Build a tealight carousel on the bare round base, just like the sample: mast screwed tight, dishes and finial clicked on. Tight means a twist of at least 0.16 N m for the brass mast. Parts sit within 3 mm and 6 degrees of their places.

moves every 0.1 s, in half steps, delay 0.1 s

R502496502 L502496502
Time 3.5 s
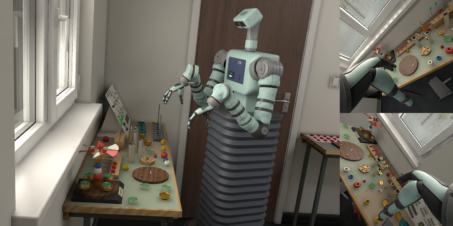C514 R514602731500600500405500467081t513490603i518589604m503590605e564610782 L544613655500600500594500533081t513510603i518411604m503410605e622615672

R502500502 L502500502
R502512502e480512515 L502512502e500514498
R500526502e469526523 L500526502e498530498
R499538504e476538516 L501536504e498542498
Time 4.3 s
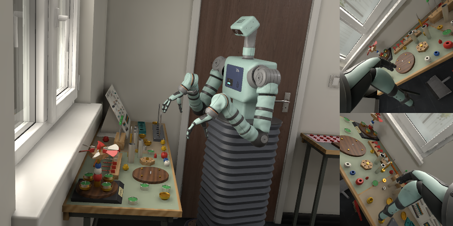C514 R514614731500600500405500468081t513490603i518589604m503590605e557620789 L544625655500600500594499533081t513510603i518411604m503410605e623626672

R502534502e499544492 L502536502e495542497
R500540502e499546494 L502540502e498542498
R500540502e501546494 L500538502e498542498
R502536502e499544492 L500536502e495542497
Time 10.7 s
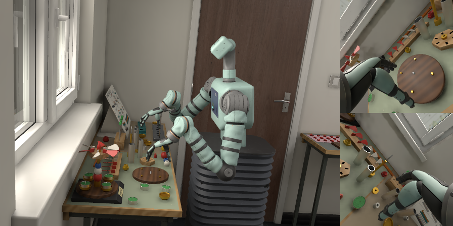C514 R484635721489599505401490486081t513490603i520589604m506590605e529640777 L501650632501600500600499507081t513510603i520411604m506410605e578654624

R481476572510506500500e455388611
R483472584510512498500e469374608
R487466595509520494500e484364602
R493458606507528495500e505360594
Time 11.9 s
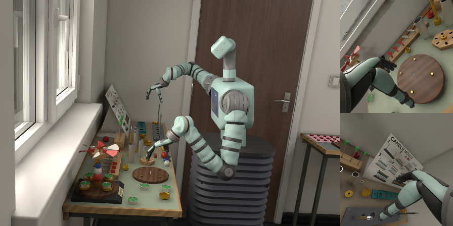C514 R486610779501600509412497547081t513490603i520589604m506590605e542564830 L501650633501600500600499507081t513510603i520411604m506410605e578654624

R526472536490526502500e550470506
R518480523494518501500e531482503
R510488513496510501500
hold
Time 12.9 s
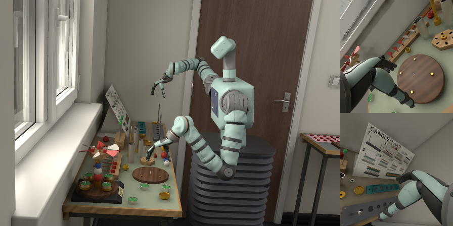C514 R491604788500600500425500566081t513490603i520589604m506590605e554555832 L501650633501600500600499507081t513510603i520411604m506410605e578654624

hold
hold
L498496502500502500500
L486488516501512504500e484494486
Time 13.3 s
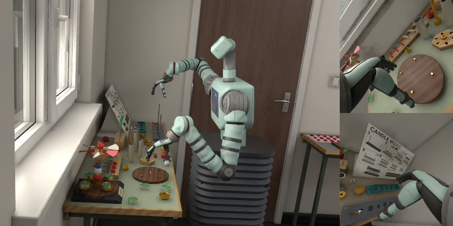C514 R492604788500600500425500566081t513490603i520589604m506590605e555555832 L501650633501600500600499506081t513510603i520411604m506410605e578654624

L467476544503528508500e462486468
L451462573504544512500e435474450
L447454596504558512500e413456435
L452450607503568508500e396434424
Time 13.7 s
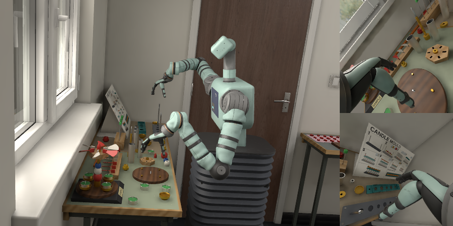C514 R492604788500600500425500566081t513490603i520589604m506590605e555555832 L492644645495600502598506481081t513510603i520411604m506410605e569651618

L466450601502572500500e387406417
L478454578499566492500e391380416
L485456545498552486500e406356420
L483454509499534480500e427340427
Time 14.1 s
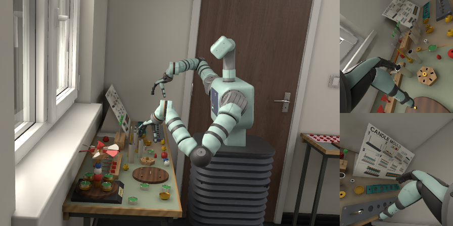C514 R491604788500600500425500566081t513490603i520589604m506590605e555555833 L484634665499600502576502436081t513510603i520411604m506410605e545630600

L476444476501516480500e453332437
L466430453505498483500e481336446
L462418439510482486500e503352459
L461412435515474492500e521376468
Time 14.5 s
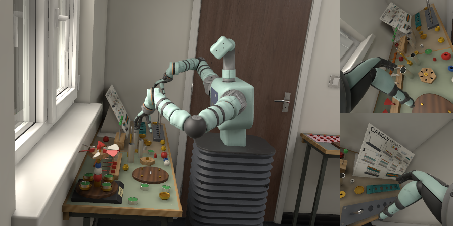C514 R492604788500600500425500566081t513490603i520589604m506590605e555555833 L478622659513599503571493430081t513510603i520411604m506410605e534594586

L466416441518474497500e532404475
L474430450514478502500e530432483
L484452466511486502500e521458491
L493478485504494501500
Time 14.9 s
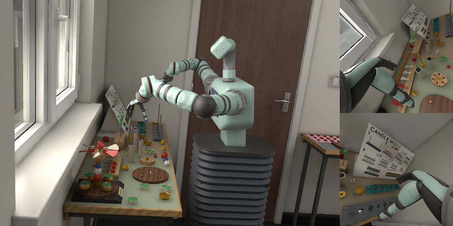C514 R492604788500600500425500566081t513490603i520589604m506590605e555555833 L472607648513598515582498442081t513510603i520411604m506410605e540572580

L499492496
hold
hold
hold
hold
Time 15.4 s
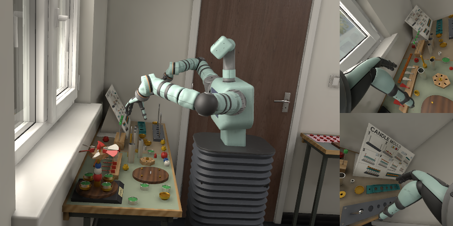C514 R492604788500600500425500566081t513490603i520589604m506590605e555555832 L471604646512598518583499445081t513510603i520411604m506410605e541569580

hold
L504496499
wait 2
R500498500i500499501 L503498504i500501501
R488504502t500506501i500491501m500494500 L499506516t500494501i500509501m500506500
R474510504t500511501i500487501m500488500 L491516534t500489501i500514501m500512500
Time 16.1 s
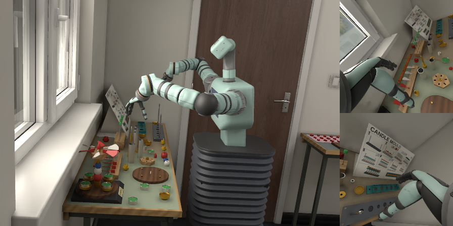C514 R491604788500600500425500566081t513490603i520589604m506590605e555555832 L471604646512598518583499445081t513510603i520411604m506410605e541569580

R455518507t500508501m500488500 L483528555502506500500t500488501i500512500m500512500
R437528508t500505500i500497500m500495500 L475540573506514497500t500488500i500510499m500512500
R426534506500502502500t500503500i500501500 L469548582507520495500t500489500i500510500m500512500
R422538507t500513501i500494501m500494500 L465552585507526495500t500495500i500505500m500507500
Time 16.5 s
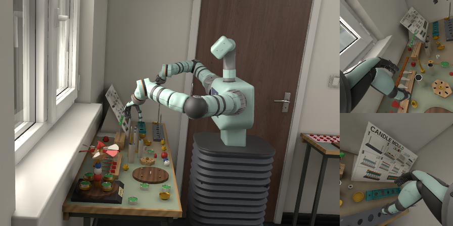C514 R479609789501600500425501566065t513500605i520577606m505578605e547559832 L466612660516597519579499439057t513496605i520428605m506426605e532575585

R430536507t500502500i500499500m500498500 L467556582507530495500t500495500i500504500m500505500
R442530507t500511500i500496500m500494500 L470562580507532495500t500496500m500503500
R458518505t500497499i500502499m500501500 L476570575509534494500t500488499i500506500m500506499
R474510504 L479578568509534492500t500499500i500501500m500501500
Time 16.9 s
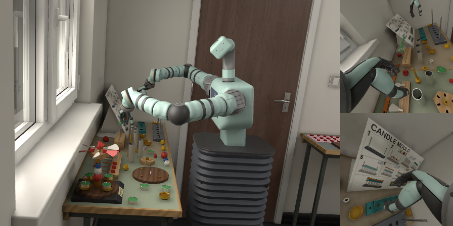C514 R465617791501600500425501566055t513506605i520574606m505575605e536567828 L459624677524595519565499424045t513490605i520433605m506432605e518587601

R490504502 L481586560507532493500t500491499i500504500m500505499
R498498500t500497500 L488588553505530493500t500503500i500498500m500499500
L497586543503524495500
L503580532503520495500
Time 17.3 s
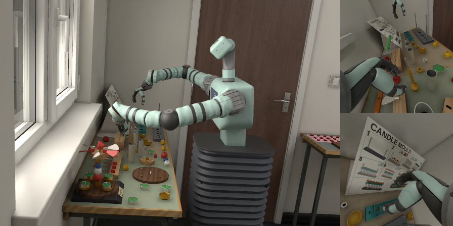C514 R461619791500600500425500566060t513503604i520576605m505576605e534569828 L455646692537592516541500409036t513484604i520436605m505436605e510599623

L509560517502514498500
L509536509500506500500
L507516503
hold
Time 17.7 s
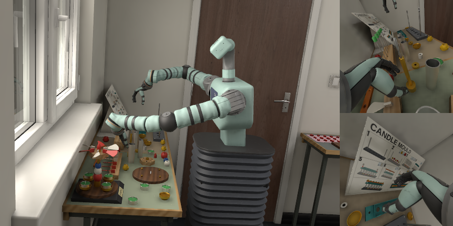C514 R461619792500600500425500566060t513503605i520576605m505576605e534569828 L456657696540591514533500406041t513487604i520434605m506434605e509605637

hold
L504496497
hold
L504498497
L510510498
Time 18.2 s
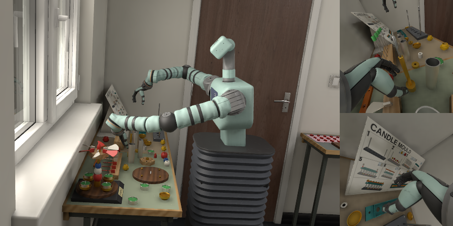C514 R461619791500600500425500566060t513503605i520576605m505576605e534569828 L456658696540591514533500406041t513487604i520434605m506434605e509606637

L516524499502502500500t500497500i500503500m500502500
L520532501t500495500i500505500m500504500
L521536503m500504500
L518532501t500496500i500505500m500504500
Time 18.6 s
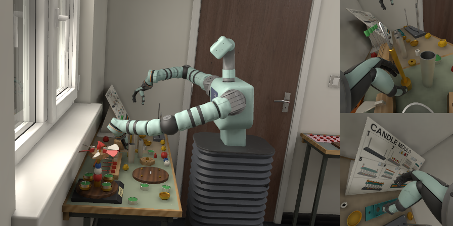C514 R461619791500600500425500566060t513503605i520576605m505576605e534569828 L458663696540590514533501405037t513485604i520436605m506436605e510609637

L516522501t500496500i500505500m500504500
L510512500i500505500m500504500
Lt500496500i500505500m500504500
L504496499t500496500i500505500m500504500
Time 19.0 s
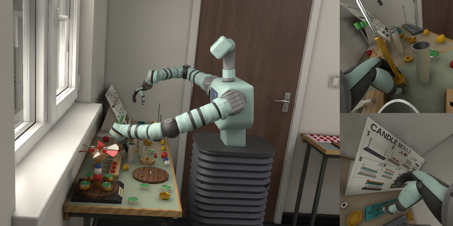C514 R461619791500600500425500566060t513503605i520576605m505576605e534569828 L461669697540590514533501405026t513481604i520443605m505441605e512612637

Lt500501500i500499500m500504500
Li500499500m500504501
Lt500492499i500505499m500502500
Lt501484496i499509498m500504498
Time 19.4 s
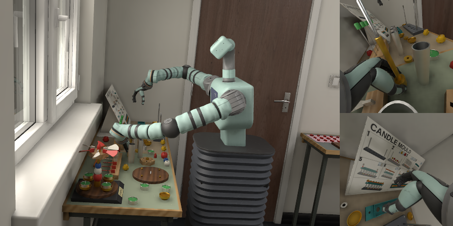C514 R461619791500600500425500566060t513503605i520576605m505576605e534569828 L461669697540590514533500405026t513482605i520443606m506444605e512612637

L504494497t501487497i499506498m500502498
L504482497500498500500t501487497i499507498m500504498
L502464498500496500500t502487497m499505498e495482479
L503442495500490500500i499508498e494474461
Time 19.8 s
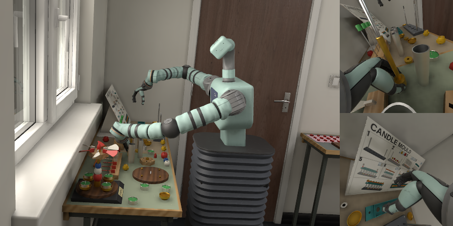C514 R461619791500600500425500566060t513503605i520576605m505576605e534569828 L461667697540591515534500406022t512479604i520444605m506444605e512612636

L507424491500482500500t502486497m500506498
L511410482500474500500t502484495i499509497m500507497
L516404473502470500500t503482495i498510497m500508497
R504496497 L522414460502466500500i498511497
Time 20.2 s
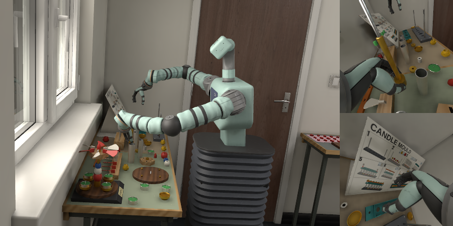C514 R461619791500600500425500566060t513503605i520576605m505576605e534569828 L462650695537591520548500412021t512478604i520445605m505444605e512605622

L528432447502464498500
L532454436502466498500
L535474429500466500500
L537492429500464500500
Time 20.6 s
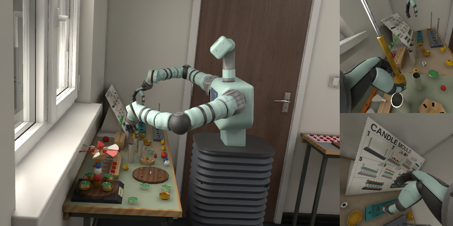C514 R461619791500600500425500566060t513503605i520576605m505576605e534569828 L468638683530591530570501429021t513478604i520445605m505445605e520596602

L537504429502464498500e556476434
L536510431502466498500
L536512433500466498500
L536516433500464498500
